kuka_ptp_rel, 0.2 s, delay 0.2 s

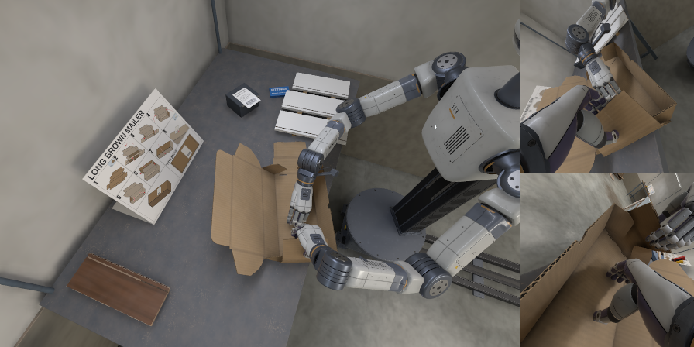R joints 55 4 -57 69 59 -62 -43, 610 109 18, 26 0 -97, 7 100 1, 75, tips 13 3 125, 20 93 125, 4 94 125, -13 94 121, -27 95 107. L joints 49 31 -15 74 77 -99 -78, 617 261 118, 22 -7 -97, 5 100 -6, 40, tips 14 -16 124, 21 -71 125, 4 -71 125, -12 -72 122, -28 -73 109. Torso joints 651. Base. Camera 779 490 982, -4 -50 -86, -100 9 0

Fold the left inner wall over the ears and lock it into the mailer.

R: PTP_REL {A1 0.12, A2 0.03, A3 0.03, A4 0.24, A5 -0.02, A6 -0.22, A7 0.22}
R: GRIP(77.8)
L: PTP_REL {A1 -1.44, A2 -0.66, A3 4.10, A4 -2.29, A5 5.12, A6 0.00, A7 -1.30}
L: GRIP(32.7)
L: SET_thumb({thumb_x -0.4, thumb_y -1.2, thumb_z -0.2})
